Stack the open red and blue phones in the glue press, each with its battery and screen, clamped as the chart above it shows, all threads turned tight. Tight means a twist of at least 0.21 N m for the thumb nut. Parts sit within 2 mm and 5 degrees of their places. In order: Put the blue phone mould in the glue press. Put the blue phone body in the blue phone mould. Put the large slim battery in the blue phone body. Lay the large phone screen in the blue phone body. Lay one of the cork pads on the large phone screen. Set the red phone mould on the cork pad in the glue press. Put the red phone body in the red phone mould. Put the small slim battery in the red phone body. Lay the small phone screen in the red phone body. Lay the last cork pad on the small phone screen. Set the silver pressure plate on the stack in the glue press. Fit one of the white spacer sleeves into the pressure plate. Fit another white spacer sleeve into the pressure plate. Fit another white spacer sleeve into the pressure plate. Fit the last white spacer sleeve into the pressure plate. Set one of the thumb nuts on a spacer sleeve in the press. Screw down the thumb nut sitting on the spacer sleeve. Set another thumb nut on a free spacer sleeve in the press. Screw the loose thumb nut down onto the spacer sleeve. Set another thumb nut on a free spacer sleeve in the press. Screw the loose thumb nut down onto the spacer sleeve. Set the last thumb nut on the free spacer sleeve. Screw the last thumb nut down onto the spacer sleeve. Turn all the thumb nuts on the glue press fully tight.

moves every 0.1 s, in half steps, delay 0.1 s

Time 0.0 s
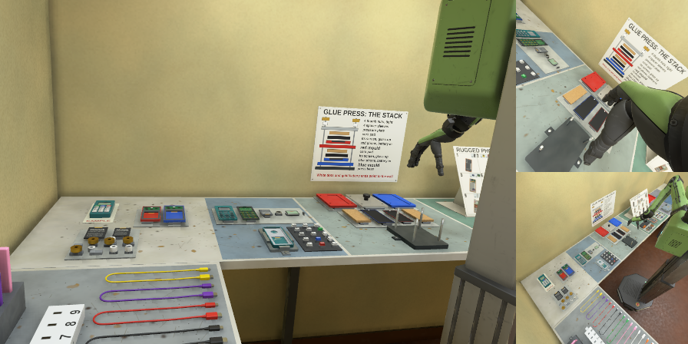C513 R641560560500600500454500589096t515488623i521606624m504606625r487607622e701456536

hold
Rt507504501i500503499m500501500
Rt537527501i501509496m500509499r500504499
Rt558557487i503525486m500522495r499513495
Rt551582467i505531479m500539482r497528485
Rt511588453i505530475m500536479r495531480
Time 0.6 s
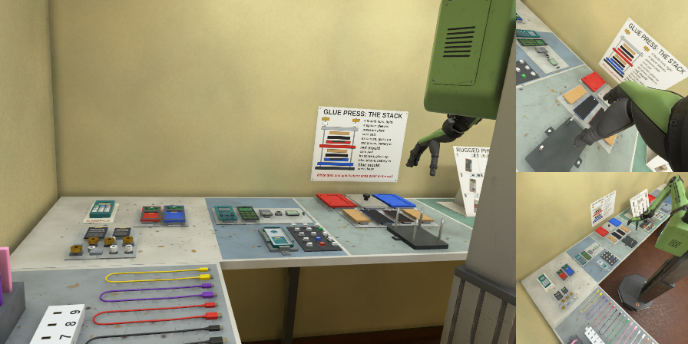C513 R641560560500600500454500589083t564524620i523621617m504622623r487615619e701456536

Rt486563463i503515485
Ri501504496m501508493r498509492
Rt490509495i499498502m501499500
Rt495494506i493476518m500477515r501488509
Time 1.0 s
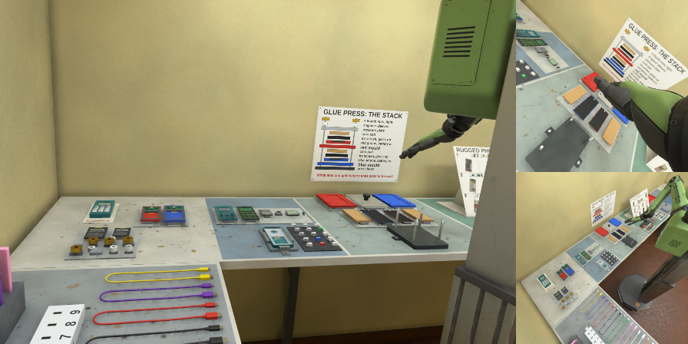C513 R641560560500600500454500589031t562600576i526640601m504652604r483642601e701456536

Rt492479512i490442527m499425517r503448520
Rt482465511i492420520m501400482r506409497
Rt470457500i498435507m502421455r506415459
Rt472463495i500464498m503465455r504451450
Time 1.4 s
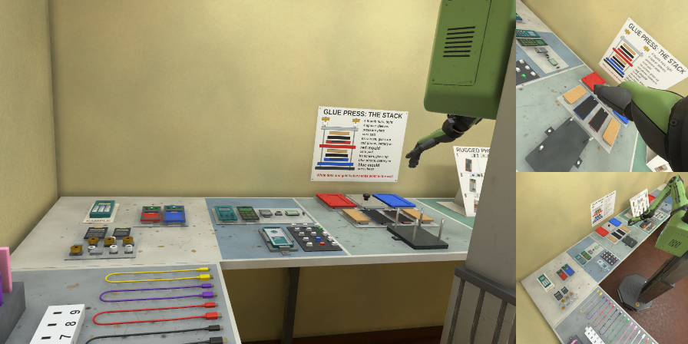C513 R641560560500600500454500589000t547576589i516574629m504560609r488568614e701456536

Rt481478494i501487497
Rt490489496i500497499m500499494
Rt496498497i501496499r500500494
Rt498499498m500500499r500500496 B501500502
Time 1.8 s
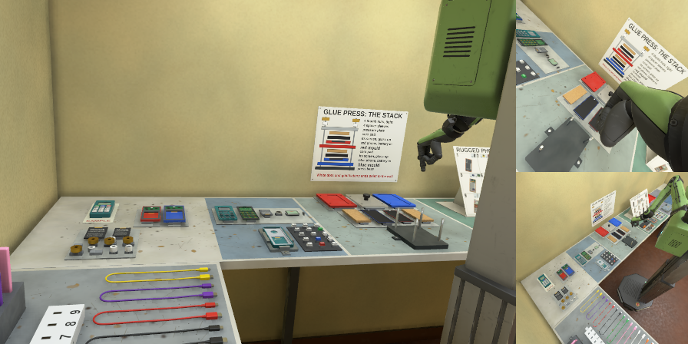C513 R641560560500600500454500589000t523545583i517550625m506544575r490540570e701456536

Rt499500498i500498499 B503500508
Rt499499498 B506500517
B508500526
R496500502i500499500 B511500534
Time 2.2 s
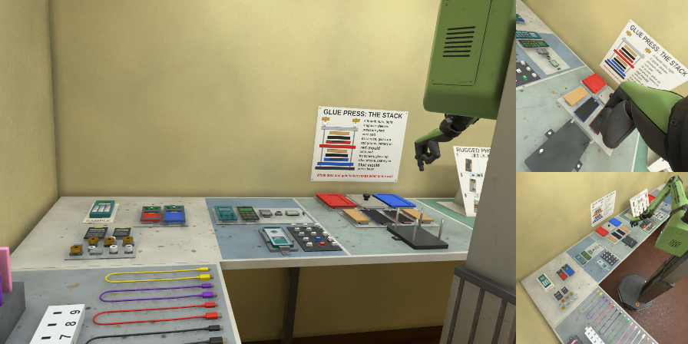C513 R637560562500600500451500587000t521545581i517547624m506544575r490540566e696456542

R496500502i500500501 B514501541
B517501548
B519501554
B521501560
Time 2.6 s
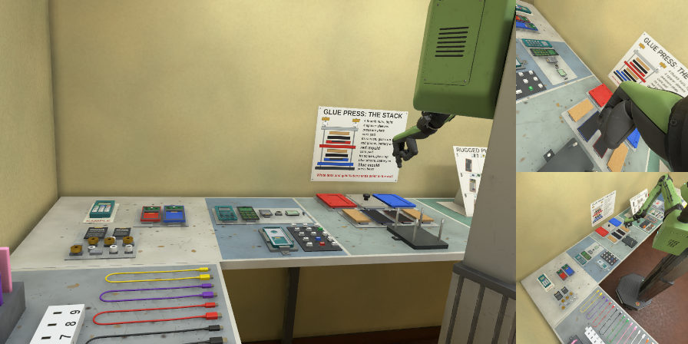C513 R617560570500600500440500580000t521544580i517547624m506544575r490540566e677456558

B523501566
B525502572
B526502576
R496498500 B527502579
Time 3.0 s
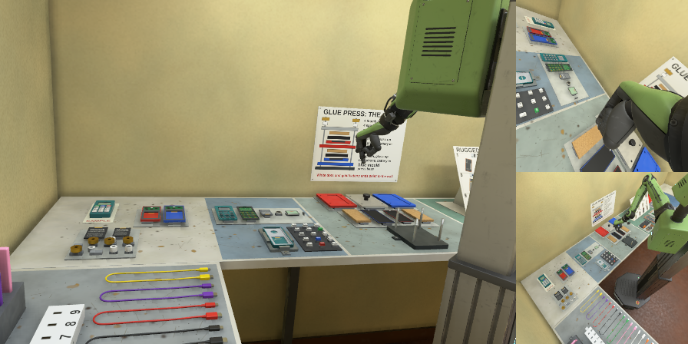C513 R585560576500600500425500566000t521544580i518547624m506544575r490540566e645456577

B528502581
B529502583
B529503584
R499500498 B529503585
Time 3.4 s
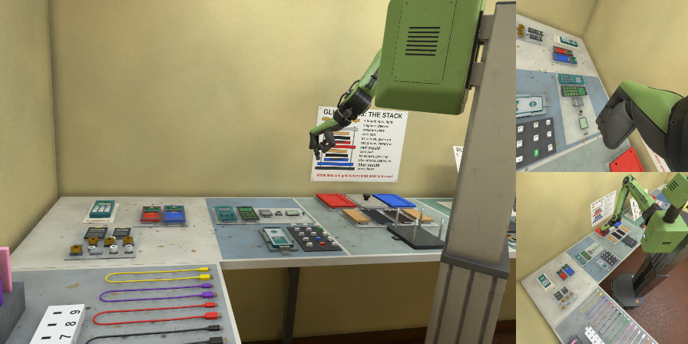C513 R546560574500600500411500546000t521544580i518547624m506544575r490540566e603455590

B529503584
B529502580
B528502579
B527502577
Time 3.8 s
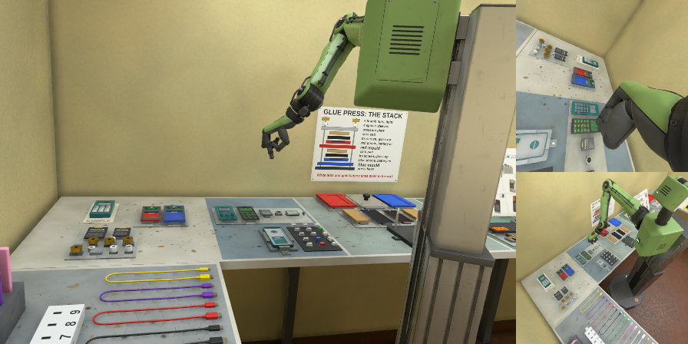C513 R507560563500600500403500523000t521544580i518547624m506544575r490540566e559455592

B525502574
B524502569
B522502563
B520502557
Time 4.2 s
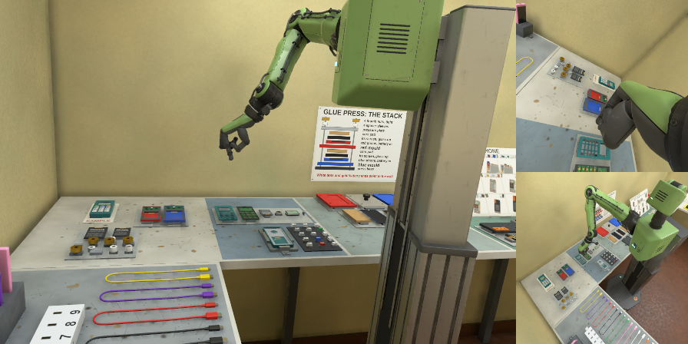C513 R477560546500600500400500502000t521544580i518547624m506544575r490540566e522455585

B518501550
B515501544
R503500501 B512501537
B510501530
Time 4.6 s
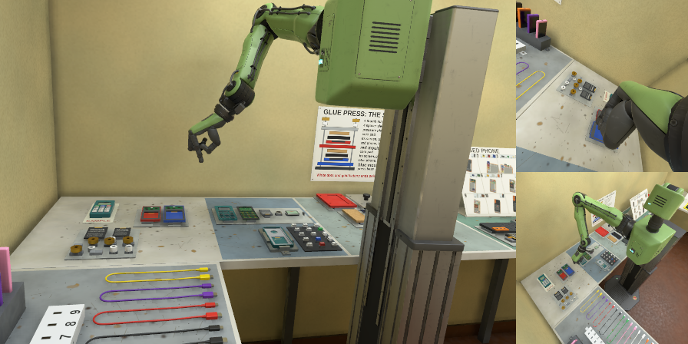C513 R459560531500600500401500487000t521544580i518547624m506544575r490540566e500456578

B508501522
B504501513
R503500501
B496501501
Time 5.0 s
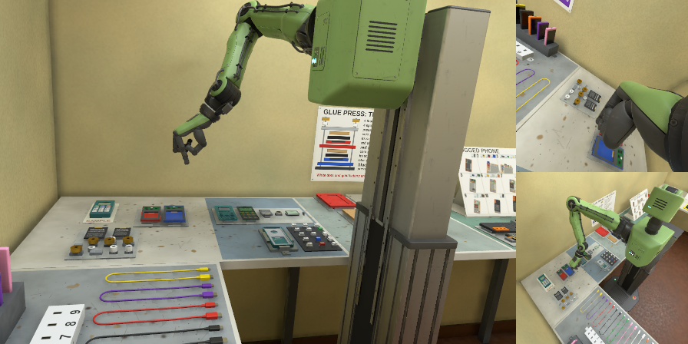C513 R453561525500600500402500482000t521544580i518547624m506544575r490540566e494456575

B490501499
B482501498
B474501498
B467501498
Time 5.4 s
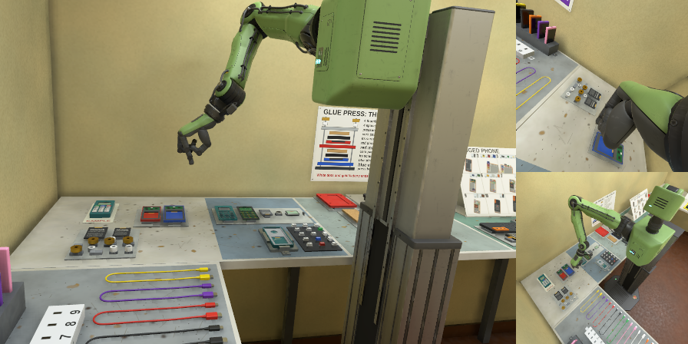C513 R459561528500600500401500484000t521544580i518547624m506544575r490540566e503456577

B461500497
B455500496
B450500493
B445501490
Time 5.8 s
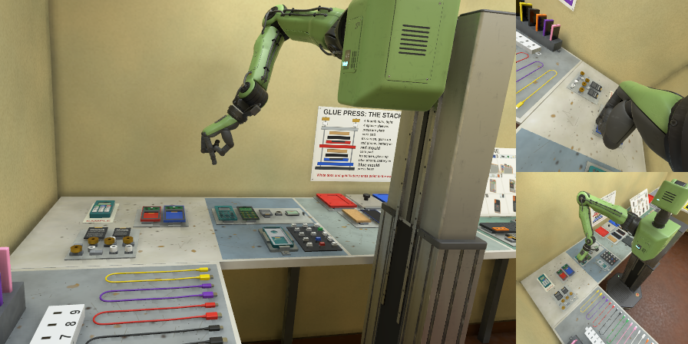C513 R478561533500600500401500486000t521544580i518547624m506544575r490540566e524456582

B440501489
B435500489
R502498499 B432500489
B430500486
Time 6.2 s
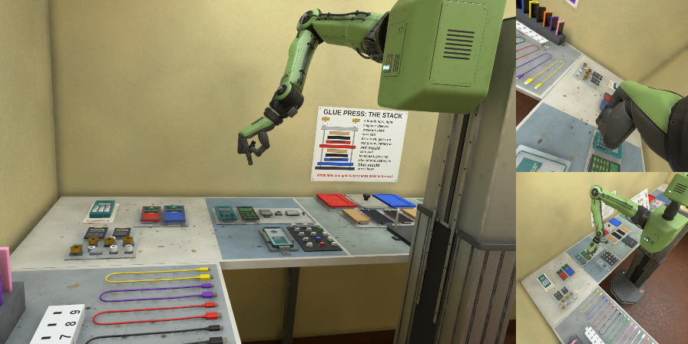C513 R507561540500600500401500490000t521544580i518547624m506544575r490540566e555456587

B428501484
B426501484
B426500484
B426500485
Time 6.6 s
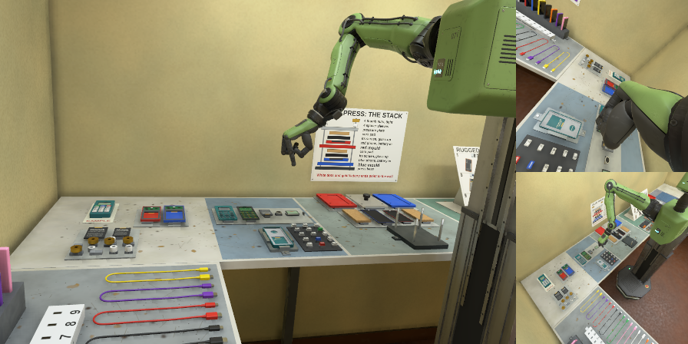C513 R541560547500600500400500494000t521544580i518547624m506544575r490540566e592456592

B427501483
B429501482
B432501484
B435500486
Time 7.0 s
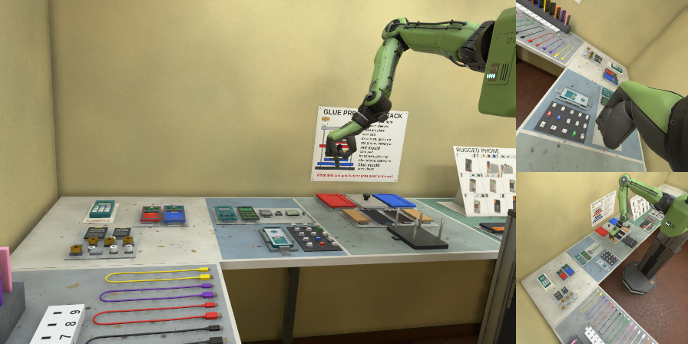C513 R576560553500600500400500499000t521544580i518547624m506544575r490540566e629456596

B438500486
B442500486
B447501486
B453500488
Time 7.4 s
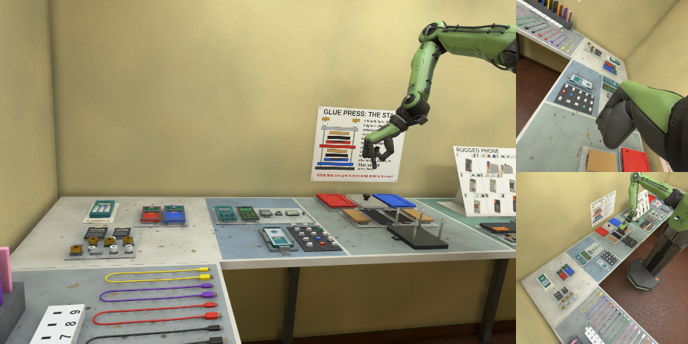C513 R605560557500600500400500503000t521544580i518547624m506544575r490540566e658456597

B458500490
B465500492
B472500492
B479500495
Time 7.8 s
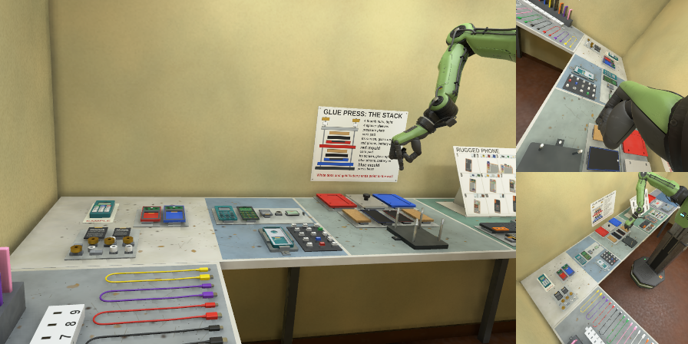C513 R624560558500600500400500506000t521544580i518547624m506544575r490540566e677456597

B486500496
B493500498
hold
hold
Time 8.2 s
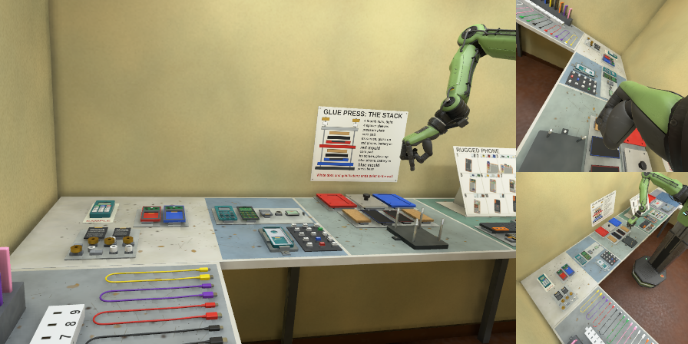C513 R630560559500600500400500507000t521544580i518547624m506544575r490540566e681456597

hold
hold
hold
R488512527500498500500
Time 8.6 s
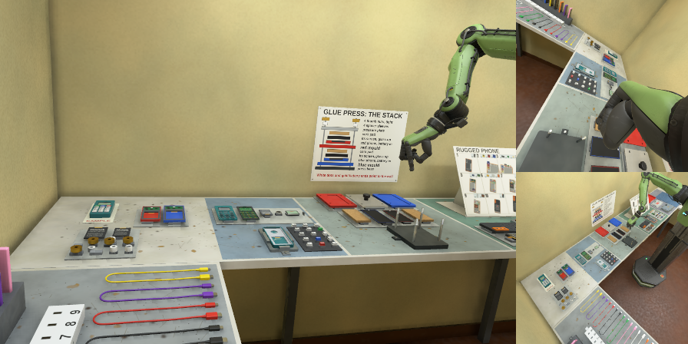C513 R630560559500600500400500507000t521544580i518547624m506544575r490540566e681456597

R475524557500494500500
R469530582499494498500
R471530596501492497500
R478526604501492497500
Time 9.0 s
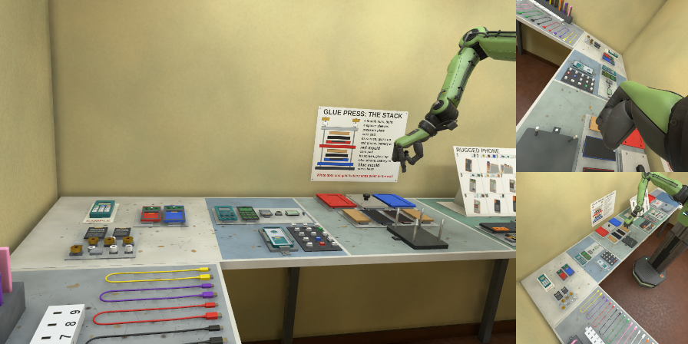C513 R625565572501600500400501503000t521544580i518547624m506544575r490540566e685459599

R486518607500492500500
R495512607500492500500
R505506609500492500500
R513502608500492500500
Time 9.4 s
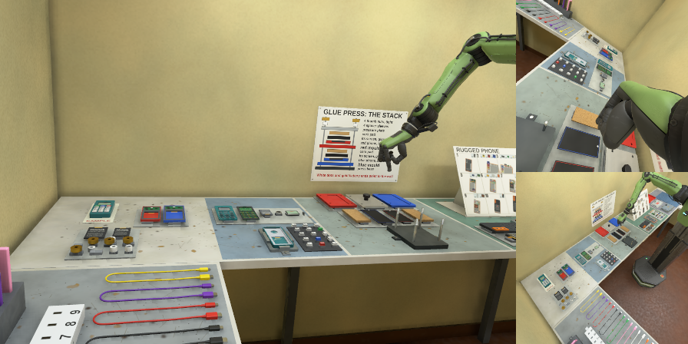C513 R622569595502600500400502497000t521544580i518547624m506544575r490540566e690463600

R521496607500492500500
R529492605502492499500
R537486602502492499500
R545482596500492500500
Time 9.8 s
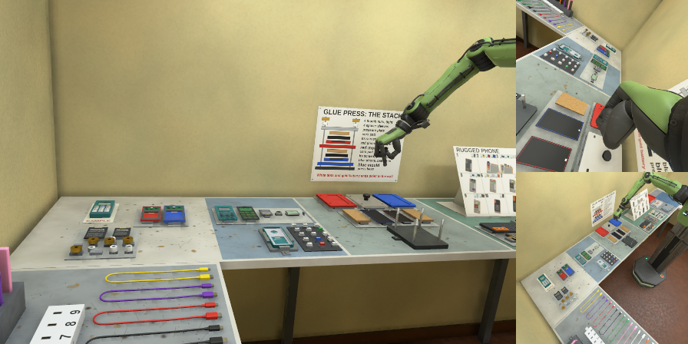C513 R628568618502600500400502491000t521544580i518547624m506544575r490540566e695466601

R554478592500492500500
R561474587500492500500
R567470582500492500500
R570468574501492502500
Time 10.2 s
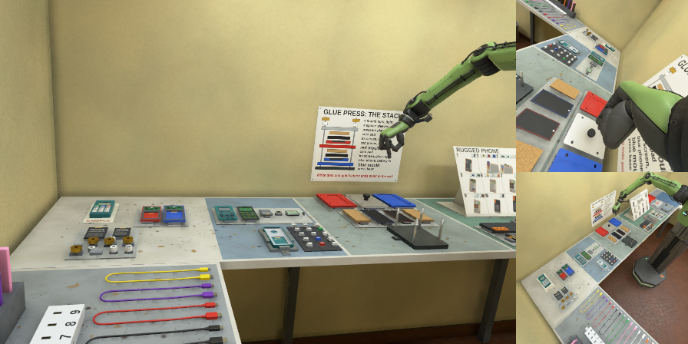C513 R640563637501600499401501485000t521544580i518547624m506544575r490540566e700470602

R572466564501492502500
R567468551500494500500
R559472539500496500500
R547478527500496500500
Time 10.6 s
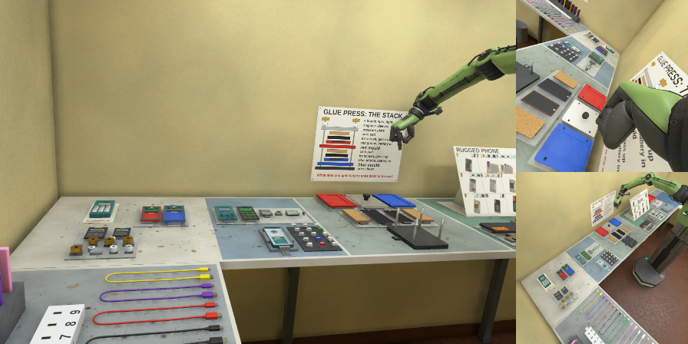C513 R654556650500600500402500480000t521544580i518547624m506544575r490540566e704473602

R535482519
R519490509
hold
hold
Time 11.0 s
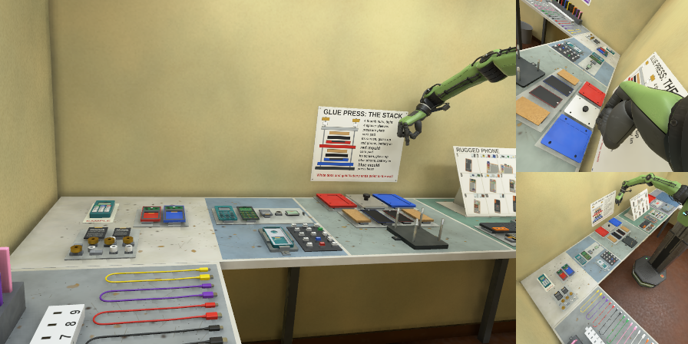C513 R661553654500600500402500478000t521544580i518547624m506544575r490540566e705474602

hold
hold
hold
hold
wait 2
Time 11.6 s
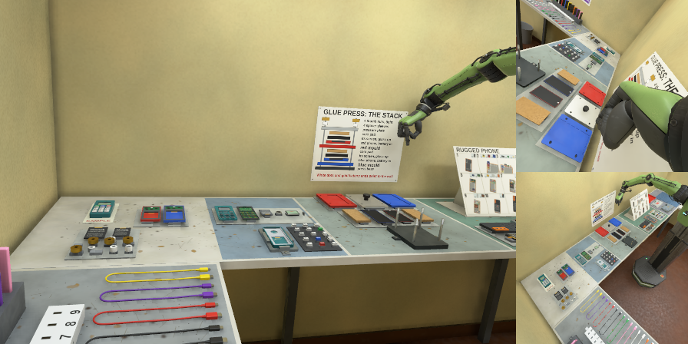C513 R661553654500600500402500478000t521544580i518547624m506544575r490540566e705474602

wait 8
R499502498
R499508498e500508500
R500518500e500520500
R500528500e500532500
R500538500e500538500
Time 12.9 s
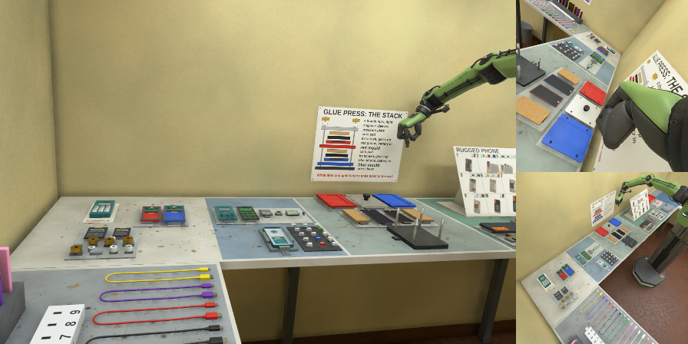C513 R661557653500600500402500478000t521544580i518547624m506544575r490540566e705477602

R498546501e500542500
R500552500e502546499
R500550500e502546499
R500548500e502546499
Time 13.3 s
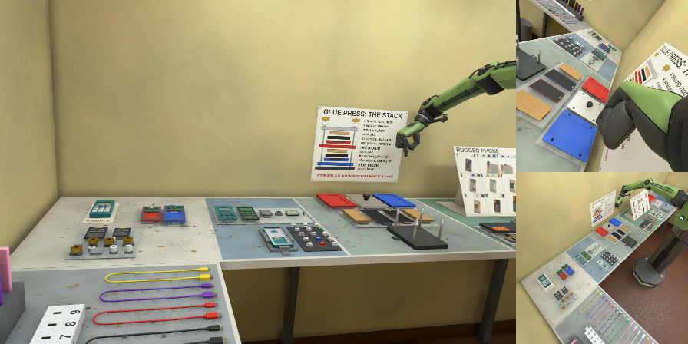C513 R661567653500600500402500478000t521544580i518547624m506544575r490540566e706487602

R498548501e500546500
R498546501e500544500
R499544503e500544500
R499548503e500546500
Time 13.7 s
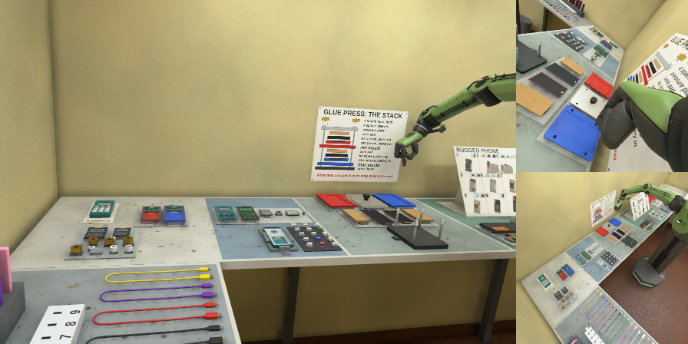C513 R660577653500600500402500479000t521544580i518547624m506544575r490540566e706497602

R500548500e502546499
R500548500e500546500
R501546502e500544500
R499544503e500544500
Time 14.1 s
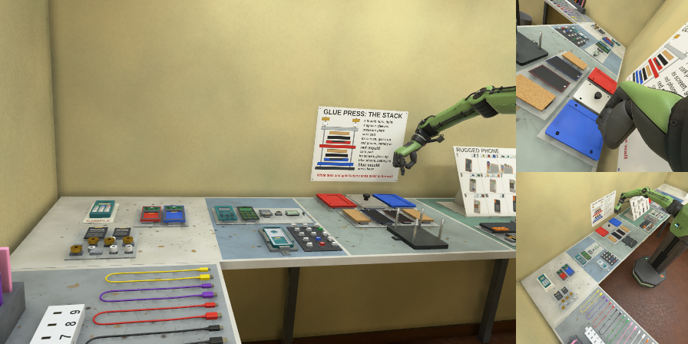C513 R661588653500600500402500479000t521544580i518547624m506544575r490540566e706507602

R498546501e500544500
R498546501e500544500
R500546500e500546500
R501546502e500546500
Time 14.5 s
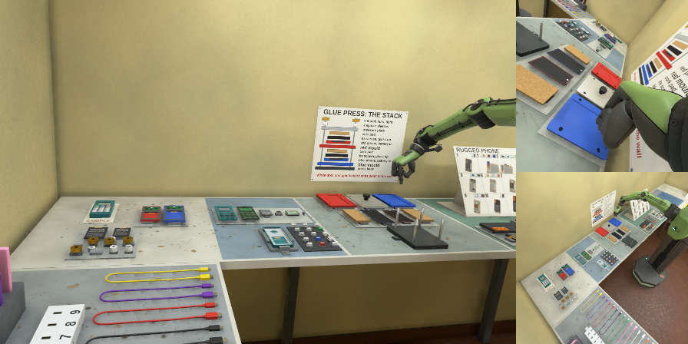C513 R660597653500600500402500478000t521544580i518547624m506544575r490540566e706517602

R500548500e500546500
R498548501e500546500
R498546501e500544500
R499540503e498544501
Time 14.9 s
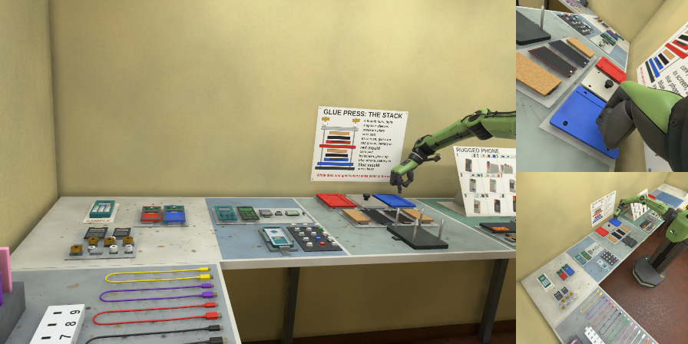C513 R660607653500600500402500479000t521544580i518547624m506544575r490540566e706527602

R501530502e497540499
R500520500e498528501
R499510498e500512500
Re500504500
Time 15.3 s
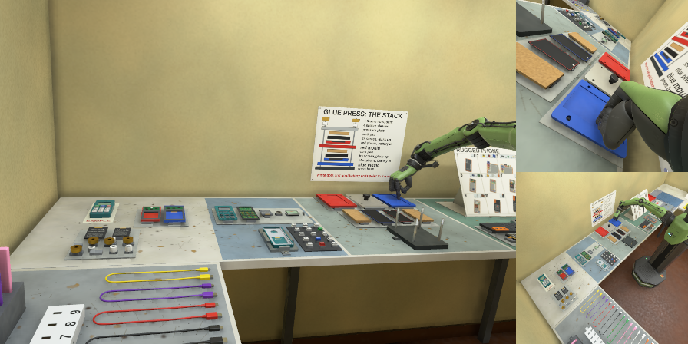C513 R660612654500600500402500478000t521544580i518547624m506544575r490540566e705533602

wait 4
R500502500
hold
hold
Ri499502501
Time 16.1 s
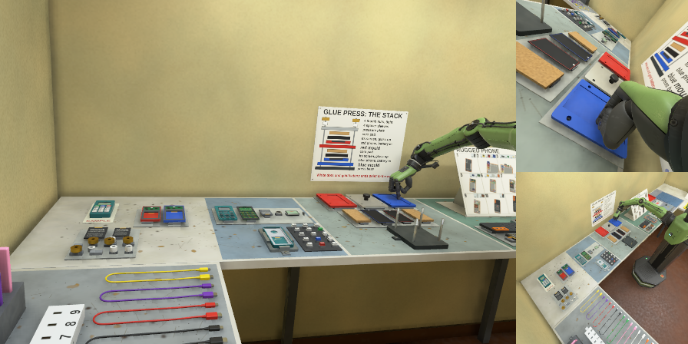C513 R660612654500600500402500478000t521544580i517546624m506544575r490540566e705533602

hold
Ri499503501
hold
R502502499
R503502501
R504502500
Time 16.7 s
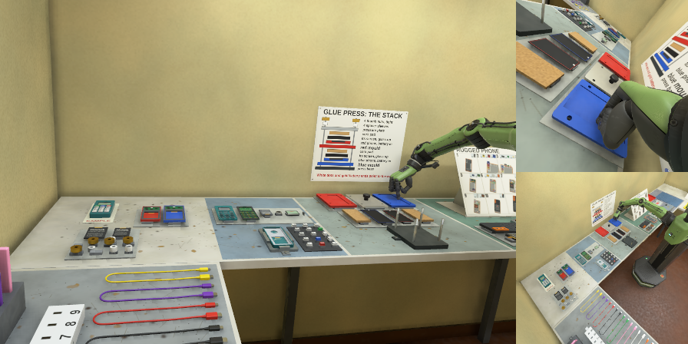C513 R661612654500600500402500478000t521544580i517548625m506544575r490540566e705533602

R505504502
R505504502
R505504502
R505504502
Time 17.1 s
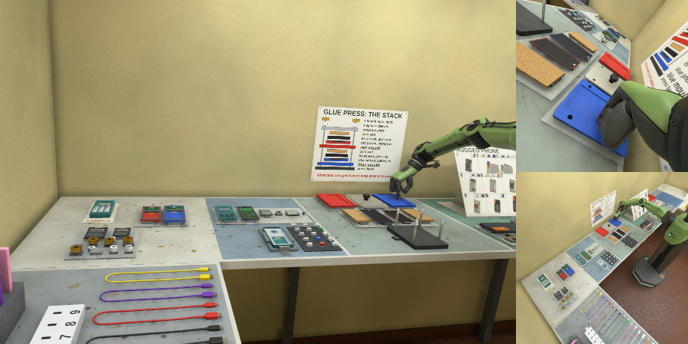C513 R661612654500600500402500478000t521544580i517549625m506544575r490540566e706533602

R507504501
Ri500499500
R507504501
Ri500498499
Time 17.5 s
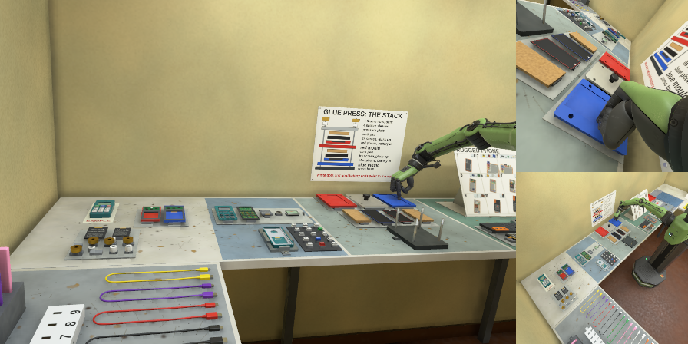C513 R662612654500600500402500478000t521544580i517550625m506544575r490540566e706534602

Ri500498499
Ri500498499
Ri500501501
Ri500502501
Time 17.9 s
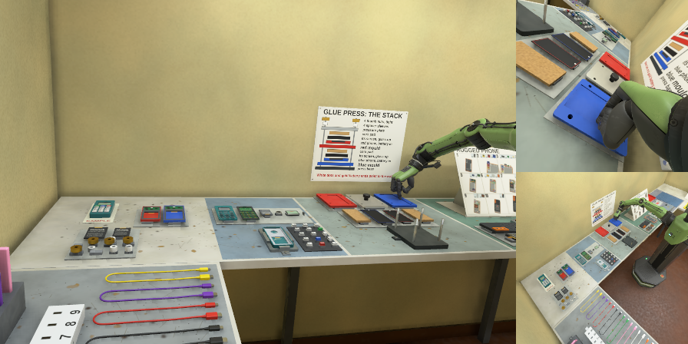C513 R663612654500600500402500478000t521544580i517548624m506544575r490540566e706534602

Ri500502501
R500498500i500499500
R499486498e500486500
R499466498e500466500
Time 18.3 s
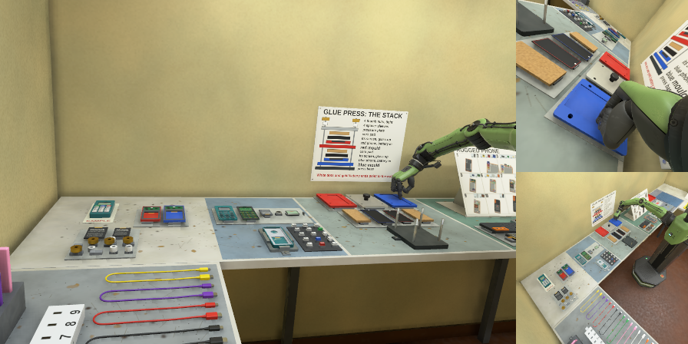C513 R663611654500600499402500478000t521544580i517547624m506544575r490540566e706533602

R499452498i500501500e500454500
R501450497i500501500e500454500
R499458498e500458500
R499474498i500499500e500474500
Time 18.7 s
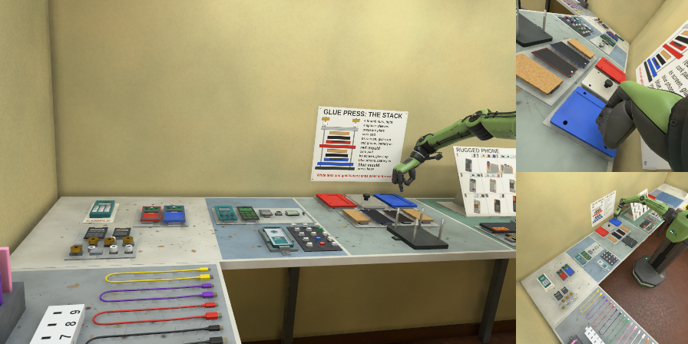C513 R663601654500600500402500478000t521544580i517548624m506544575r490540566e706523602

Ri500500501
Ri500499500
Ri499500500
Ri500501500
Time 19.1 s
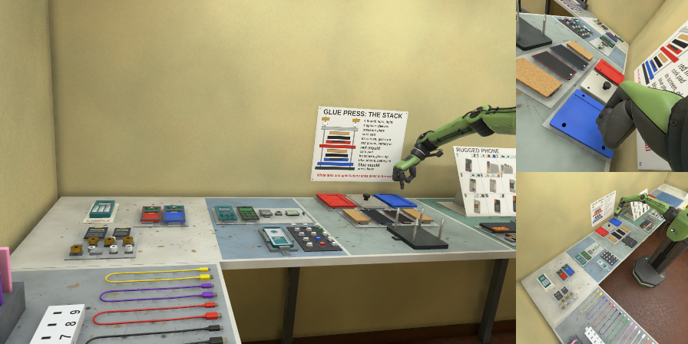C513 R663600654500600499402500478000t521544580i517547624m506544575r490540566e706522602

R500498500
Rt500500502i499504501
Rt497498517i498525505m499503510r500500504
Rt496479538i497554501m498522532r499507526
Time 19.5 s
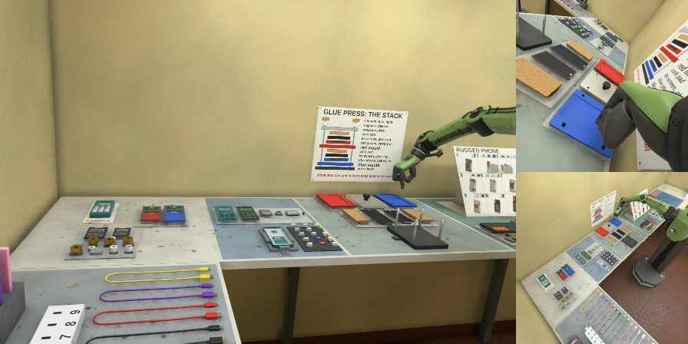C513 R663600654500600500402500478000t521544584i517551626m506544577r490540567e706522602

Rt496448538i501574487m498561539r497543547
Rt496425511i501559480m499575524r493577538
Ri505534482m500566501r495576514
Rt498466484i504510491r502552492
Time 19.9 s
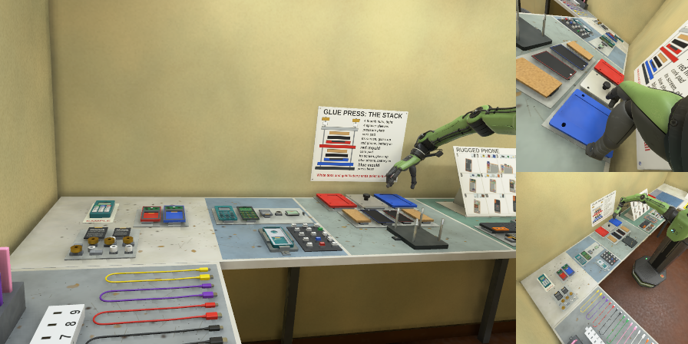C513 R663600654500600500402500478096t516476617i517623613m504617614r484607615e706522602

Rt500488491i504506494r504521491
Rt500496495r503510494
hold
R493504494t500506506i500492508m500493507r500494506
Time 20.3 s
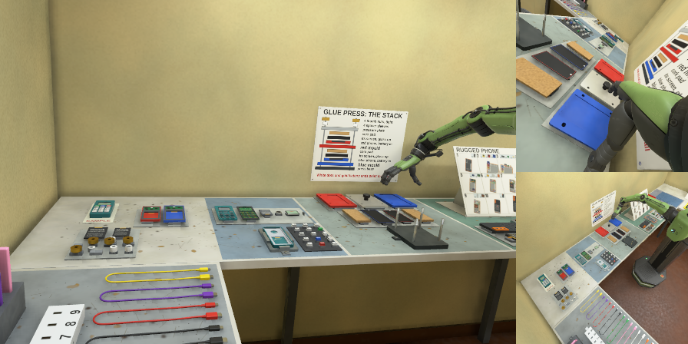C513 R663600654500600500402500478096t515464606i521629607m504630608r487630605e706522602

R478512486t500512510i500489510m500488510r500489510
R470516481i500487510m500488510r500489509
R472516482500498500500t500510506i500491505m500494504r500495504
R483512486m500495503r500495503
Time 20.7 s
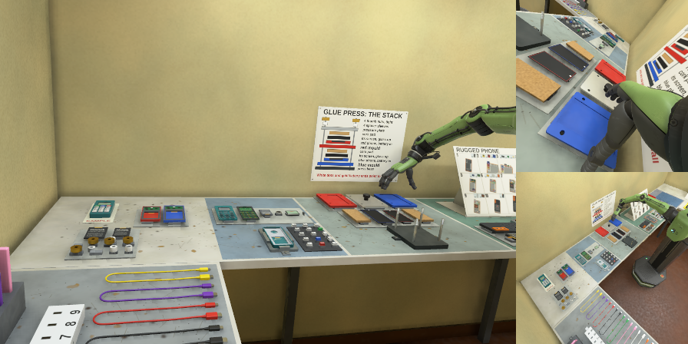C513 R658603651500600500403500478096t515476616i521616618m504618618r487619614e705521602

R492504492500500500500t500502501i500495502m500498500
Rt500492495i500500501m500498502r500498502
Rt500498498m500499501r500499501
Rt500502501
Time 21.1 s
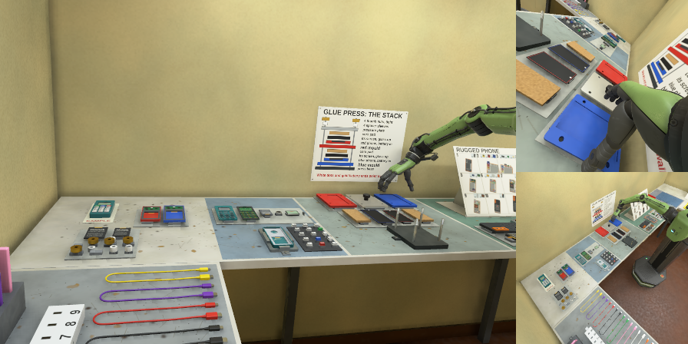C513 R657604650500600499403500477096t515474615i521614620m504616620r487616617e705521602

Rt500503502
Rt500503502
Rt500508503i500494502m500496501
Rt500501500i500500499m500499500
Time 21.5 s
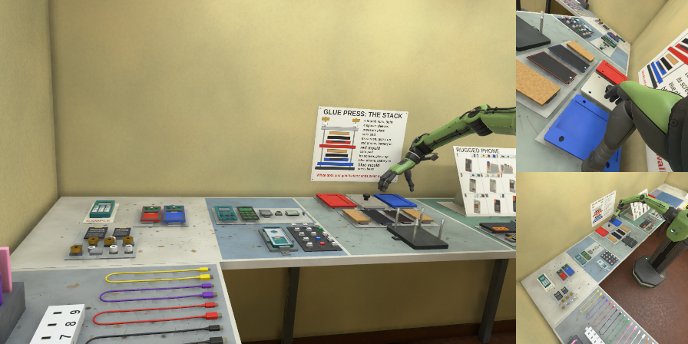C513 R657604650500600499403500477096t515479618i521614620m504615620r487616617e705521602

Ri500501499
Rt500497499m500502500
hold
hold
R499504498
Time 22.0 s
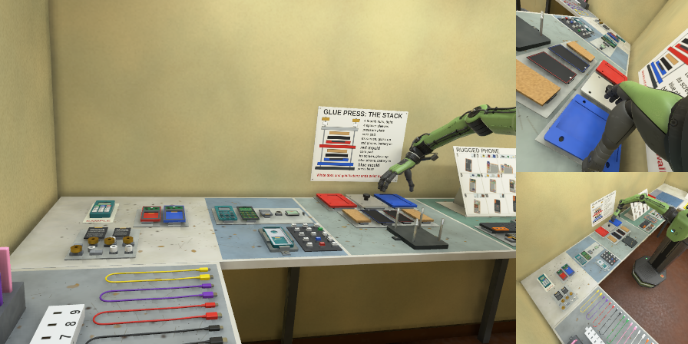C513 R657604650500600499403500477096t515479618i521614619m504615620r487616617e705521602

R499516498e500512500
R500532500e500530500
R501546502e500544500
R501548502e500546500
